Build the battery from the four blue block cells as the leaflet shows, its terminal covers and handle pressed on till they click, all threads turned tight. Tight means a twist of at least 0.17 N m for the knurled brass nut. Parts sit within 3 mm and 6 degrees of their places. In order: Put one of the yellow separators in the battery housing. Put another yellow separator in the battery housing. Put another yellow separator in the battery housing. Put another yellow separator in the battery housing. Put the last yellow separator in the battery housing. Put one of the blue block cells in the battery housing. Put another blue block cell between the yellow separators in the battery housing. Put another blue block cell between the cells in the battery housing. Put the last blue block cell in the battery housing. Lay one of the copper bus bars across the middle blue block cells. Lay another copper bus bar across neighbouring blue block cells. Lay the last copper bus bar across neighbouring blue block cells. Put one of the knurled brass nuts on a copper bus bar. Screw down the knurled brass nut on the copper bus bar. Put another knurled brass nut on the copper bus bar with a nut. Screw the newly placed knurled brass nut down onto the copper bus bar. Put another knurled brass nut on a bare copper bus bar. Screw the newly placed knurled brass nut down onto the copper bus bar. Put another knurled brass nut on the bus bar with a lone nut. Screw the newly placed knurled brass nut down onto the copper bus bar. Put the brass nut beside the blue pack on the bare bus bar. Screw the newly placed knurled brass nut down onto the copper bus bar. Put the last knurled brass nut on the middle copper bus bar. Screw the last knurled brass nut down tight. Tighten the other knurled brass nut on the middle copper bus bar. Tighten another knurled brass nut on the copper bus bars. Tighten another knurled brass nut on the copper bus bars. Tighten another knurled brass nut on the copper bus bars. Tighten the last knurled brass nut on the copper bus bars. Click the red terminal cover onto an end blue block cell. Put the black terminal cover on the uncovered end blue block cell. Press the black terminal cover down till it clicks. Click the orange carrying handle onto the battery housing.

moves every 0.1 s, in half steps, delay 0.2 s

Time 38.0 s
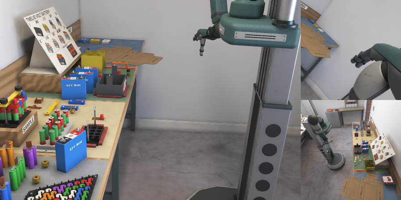C522 R569603701485588546481452586096t515488623i521606624m504606625e578487681

hold
B501500498
B503500493
B506500485
B509500477
B512500470
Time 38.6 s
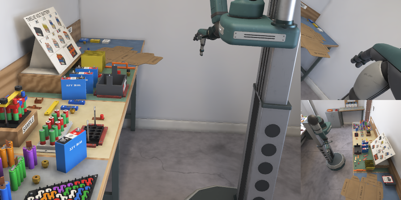C522 R569603701486588546482452586096t515488623i521606624m504606625e578487682

R500500500 B515500464
B517499457
R501500501 B520499450
B522499444
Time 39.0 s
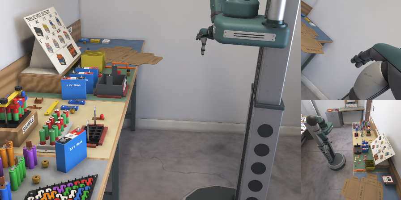C522 R572603705489588547488452587096t515488623i521606624m504606625e580487685

B525499440
B527498434
B529498429
B530498425
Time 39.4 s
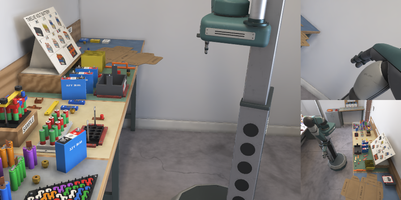C522 R580603712497588548503452588096t515488623i521606624m504606625e584487691

B531498423
B533497418
B534497415
B535497415
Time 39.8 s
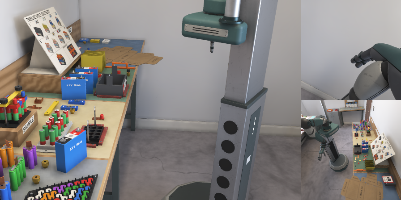C522 R592603720507588547521452585096t515488623i521606624m504606625e591487698

B535497416
B535497414
B535497414
B535497415
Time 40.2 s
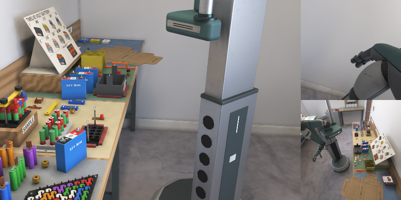C522 R609603726520588543544452576096t515488623i521606624m504606625e601487705

B534497417
B533497418
B532497421
R501500499 B531497424
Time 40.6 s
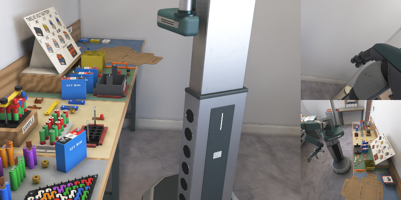C522 R625603727530588537562452562096t515488623i521606624m504606625e613487708

B529497429
B528497434
B525498440
R500500500 B523498445
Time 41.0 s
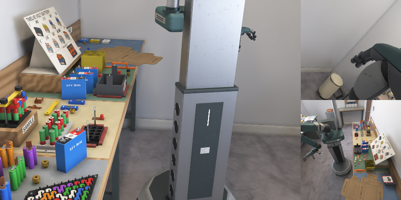C522 R639603724538588529574452547096t515488623i521606624m504606625e623487708

B520498450
B518498455
B516498461
B513498468
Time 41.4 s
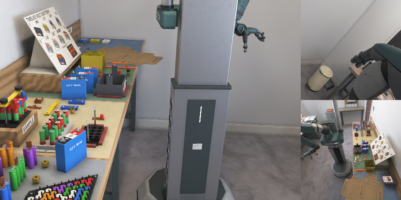C522 R649603720542588523581452535096t515488623i521606624m504606625e631487708

B510499475
B507499482
R499500499 B504499489
R499500501 B499499495
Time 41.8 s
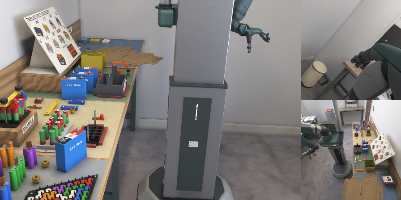C522 R654603718544588519583452528096t515488623i521606624m504606625e635487707

B490499498
B479499497
B466499493
B455500489
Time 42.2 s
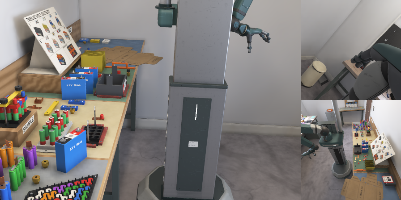C522 R654603717544588519583452528096t515488623i521606624m504606625e636487706

B446500489
B439501491
B435501492
B433501493
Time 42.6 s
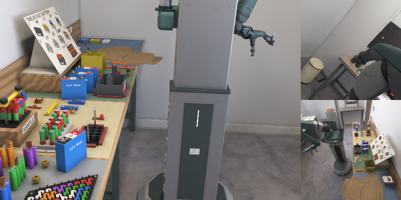C522 R653603697544588519583452528096t515488623i521606624m504606625e635487689

B435501494
B437502495
B444502495
B452502498
